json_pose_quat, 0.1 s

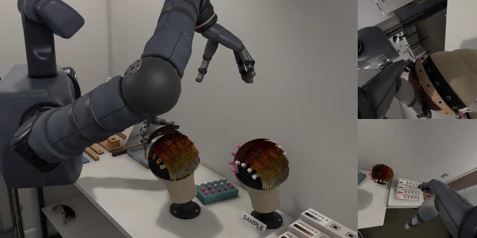R 487 -148 618, 0 0 -100, 100 0 0, 96, tips 15 -12 123, 21 106 124, 4 106 125, -13 107 122, -28 104 102. L 404 222 307, 49 -82 -30, 87 44 22, 96, tips 15 24 116, 22 -120 116, 4 -117 119, -12 -112 119, -28 -108 100. Base. Camera 189 -1001 849, 20 91 -36, 98 -21 3
{"right": {"position": [0.487, -0.148, 0.618], "rotation": [0.000, -0.708, -0.707, 0.000], "gripper": 0.096, "thumb": [0.015, -0.012, 0.123], "index": [0.021, 0.106, 0.124], "middle": [0.004, 0.106, 0.125], "ring": [-0.013, 0.107, 0.122], "little": [-0.028, 0.104, 0.102]}, "left": {"position": [0.404, 0.222, 0.307], "rotation": [0.545, 0.477, 0.650, -0.229], "gripper": 0.096, "thumb": [0.015, 0.024, 0.116], "index": [0.022, -0.120, 0.116], "middle": [0.004, -0.117, 0.119], "ring": [-0.012, -0.112, 0.119], "little": [-0.028, -0.108, 0.100]}, "base": [0.000, 0.000, 0.000]}

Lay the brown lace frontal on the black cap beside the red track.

{"left": {"thumb": [0.013, 0.021, 0.117], "index": [0.020, -0.105, 0.122], "middle": [0.005, -0.112, 0.120], "ring": [-0.013, -0.113, 0.119], "little": [-0.028, -0.109, 0.098]}}
